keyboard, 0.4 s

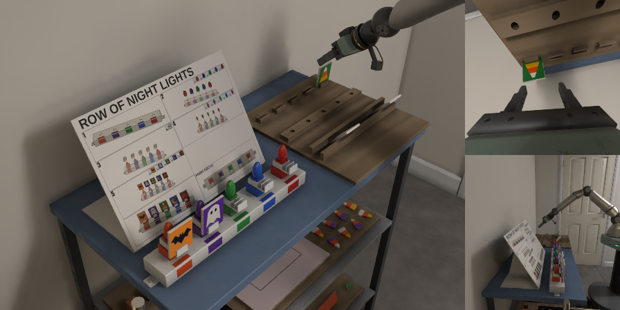R 281 721 1409, -50 71 49, -76 -9 -64, 65. Base. Camera 1703, 0 61 80, 100 0 0

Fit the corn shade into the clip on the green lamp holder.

> d5 f12 w18 i3 q5 l3
